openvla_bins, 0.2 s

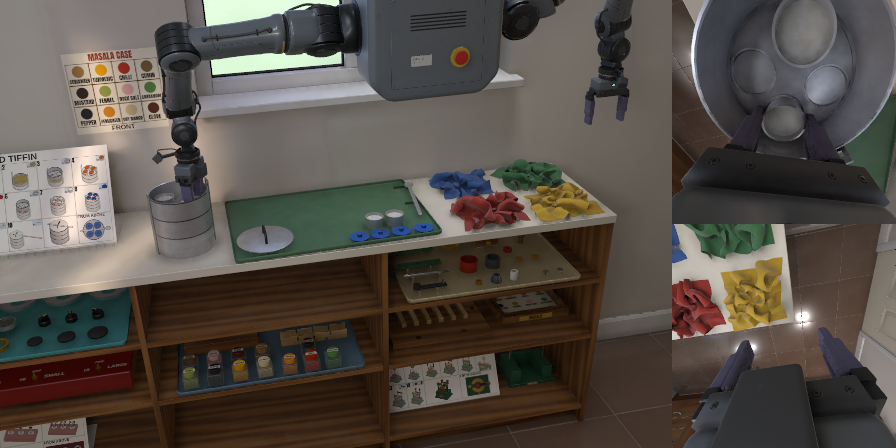R 805 -318 2088, 4 89 45, 98 -14 17, 94. L -408 -68 2005, 4 89 45, 26 -44 86, 55. Base. Camera 1822, -4 -89 -45

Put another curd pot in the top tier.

128 128 128 128 128 128 255 128 128 128 128 128 128 189 128 128 128
